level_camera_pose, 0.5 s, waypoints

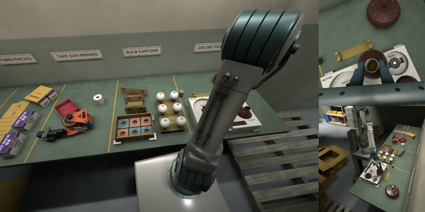R 414 476 542, 7 90 44, 99 1 -17, 30. Base. Camera 668, 0 79 62, 100 0 0
R603619386507590544599501483030 B500500500

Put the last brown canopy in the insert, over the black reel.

R625629381508590543598500480028
